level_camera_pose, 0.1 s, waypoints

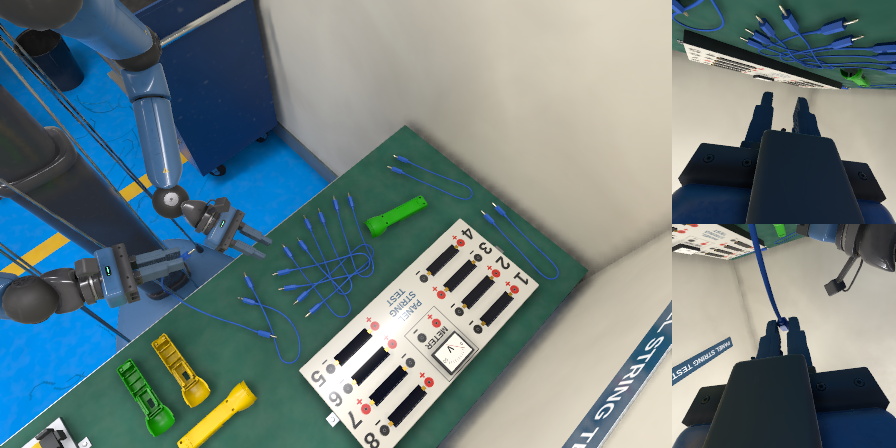R -301 718 277, 86 29 42, -44 0 90, 12. L -175 892 371, 82 49 -29, 33 0 94, 27. Base. Camera 1011, -1 90 44, 100 1 0
R425680319586529542456500590012 L456723343582549471533500594027 B500500500

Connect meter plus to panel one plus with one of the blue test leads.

R415687315586529543455500590000 L456723343582550471533501595027
